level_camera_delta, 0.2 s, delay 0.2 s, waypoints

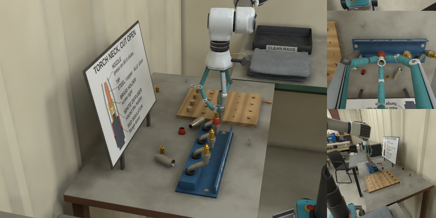R 159 684 1254, 0 100 -2, -72 -1 -69, 15, tips 0 -14 199, 12 7 199, -12 7 199. Base. Camera 869, -1 48 88, 100 2 0

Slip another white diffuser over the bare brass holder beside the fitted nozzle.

R500512500500500500486t500510496i487492495m514493495
